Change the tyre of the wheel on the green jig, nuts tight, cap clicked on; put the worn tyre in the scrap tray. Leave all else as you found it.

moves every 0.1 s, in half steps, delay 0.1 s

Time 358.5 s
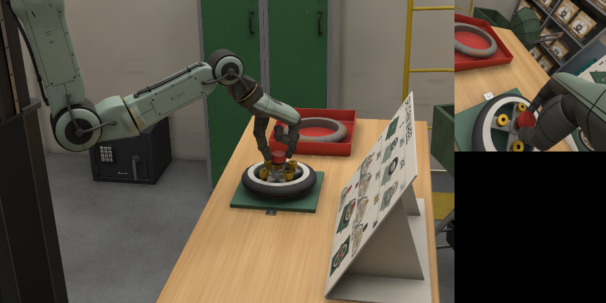C524 R523671639499600500597501522017t520532649i520582650m508554575r487551567e415633602

Rt500499500i500501500
hold
Rt501500500i500501500
Rt501499500i500501500
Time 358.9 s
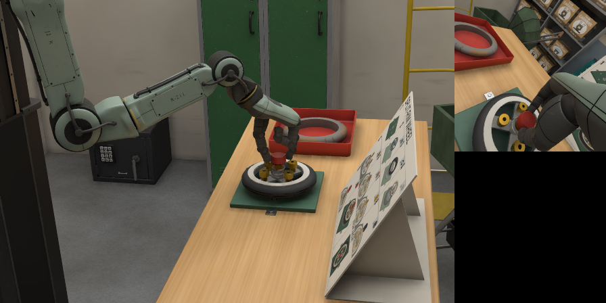C524 R523672639499600500598501522020t520530649i520583650m508554575r487551567e415633602

Rt500497500i499503500
hold
Ri500501500m500500501r500500501
Rt500503500i501496500m500498514r500497513
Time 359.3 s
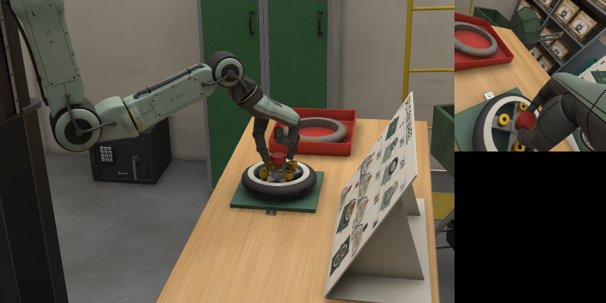C524 R523672639499600500598501522023t520527649i519586650m508554575r487551567e415633602

Rt500506500i501493500
Rr500498510
Rt499500500i500498500
Rt501517496i502482495m500501499r500500498
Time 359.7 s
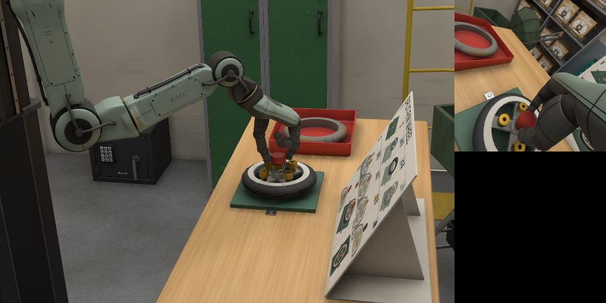C524 R523672639499600500597501522018t520530649i520582651m508552588r487548579e415633602

Rt503533488i505466487m500500496r500500496
R500502500t505544481i508457480
R500508500t505543482m500500496r500500496
R500516500t505543482i508457480m500500496r500500497
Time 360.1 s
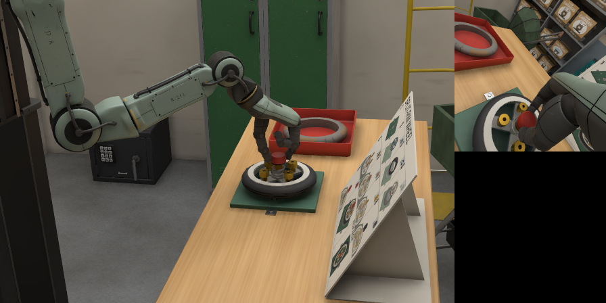C524 R523672639499600500597501522015t519532648i520580650m508552586r487548576e415633602

R500520500i508458481m500500496r500500497
R500528500m500500496r500501497
R500534500
R500538498m500500496r500501497
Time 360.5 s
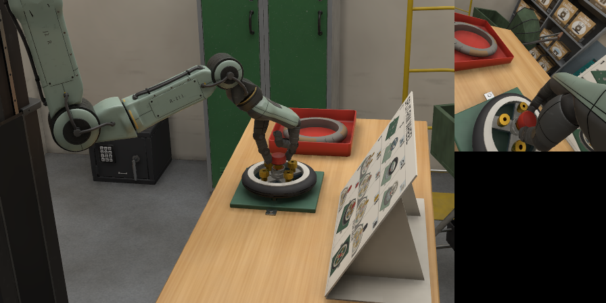C524 R523673639501600501598499522015t519532648i521579650m508552581r487549573e415633602

R500536498
Rm500501497r500501497
hold
hold
